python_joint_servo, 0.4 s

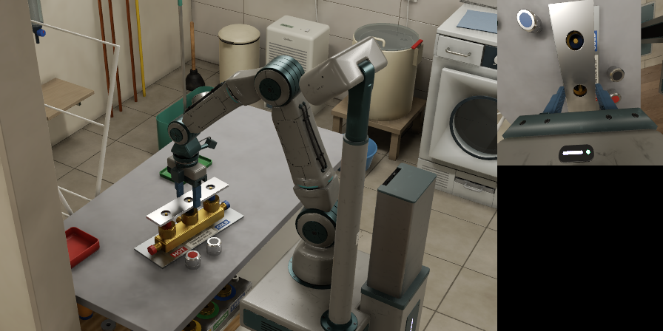R joints -9 14 -5 120 2 47 102, 463 30 124, -1 1 -100, -98 18 1, 57. Torso joints 512. Base. Camera -638 1404 1387, 46 -70 -55, -84 -55 0
arm.servo_j([-0.153, 0.243, -0.092, 2.092, 0.038, 0.819, 1.783])
arm.gripper.move(0.057)
torso.move(0.512)
base.move(0.000, 0.000, 0.000)

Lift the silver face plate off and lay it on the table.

arm.servo_j([-0.160, 0.322, -0.090, 1.909, 0.044, 0.923, 1.796])
arm.gripper.move(0.047)
